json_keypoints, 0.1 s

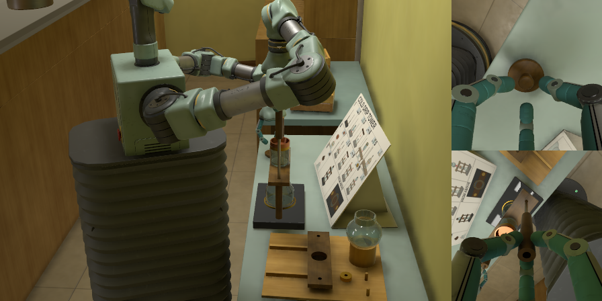R 353 -139 380, 0 0 -100, -97 22 0, 13, tips 0 -14 146, 12 7 146, -14 8 146. L 482 321 63, 0 0 -100, 71 71 0, 34, tips 0 25 146, 21 -13 146, -22 -13 147. Base. Camera -118 -1537 933, 20 88 -42, 97 -24 -4
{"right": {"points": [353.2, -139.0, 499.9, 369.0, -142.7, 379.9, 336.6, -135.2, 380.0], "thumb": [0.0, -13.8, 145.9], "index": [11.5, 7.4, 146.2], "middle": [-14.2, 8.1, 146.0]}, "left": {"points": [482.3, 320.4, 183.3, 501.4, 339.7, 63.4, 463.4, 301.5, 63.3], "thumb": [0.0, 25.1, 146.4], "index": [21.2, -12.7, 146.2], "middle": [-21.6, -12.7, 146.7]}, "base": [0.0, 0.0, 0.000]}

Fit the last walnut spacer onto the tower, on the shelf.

{"right": {"points": [352.2, -139.6, 465.0, 362.5, -141.0, 345.1, 343.0, -136.6, 345.0], "thumb": [-1.0, -3.8, 140.9], "index": [-3.5, 1.9, 138.1], "middle": [2.4, -0.3, 136.1]}, "left": {"points": [482.5, 320.4, 183.2, 501.7, 339.7, 63.3, 463.5, 301.4, 63.2], "index": [21.4, -12.9, 146.3], "middle": [-21.6, -12.6, 146.3]}, "base": [-0.1, -0.1, 0.000]}
